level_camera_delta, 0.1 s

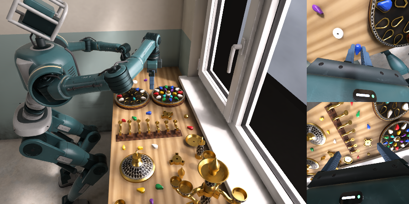R -3 542 958, 0 100 0, 3 1 100, 110. L -181 738 1353, 0 100 0, -50 0 -86, 19. Base. Camera 1505, 0 57 82, 100 0 0

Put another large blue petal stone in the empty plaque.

R500500500 L506500452500525500492 B500500500
